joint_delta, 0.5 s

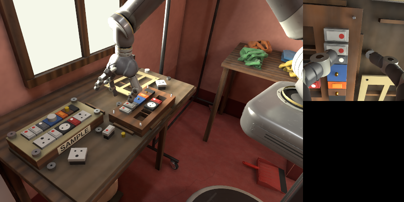R joints -37 40 -13 97 -1 49 -12, 579 270 116, 3 1 -100, 95 31 3, 53, tips 0 -39 176, 30 111 167, 0 37 178, -30 114 166. Torso joints 768. Camera 4 662 566, 59 -57 -57, -66 -75 7

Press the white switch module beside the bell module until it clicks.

R508529506478506491499501t500500501i500513490m500500500r500511492
